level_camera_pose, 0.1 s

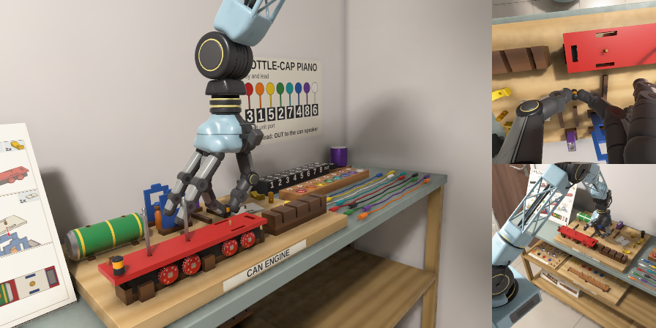R -47 197 627, -4 100 -2, -83 -5 -56, 5, tips 0 -14 174, 30 110 169, 0 15 177, -30 109 169. Camera 280, -1 19 98, 100 6 0
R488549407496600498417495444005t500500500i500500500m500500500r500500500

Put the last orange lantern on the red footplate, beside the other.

R481544397496600498414495450000t500524488i500492505m500460476r500492504
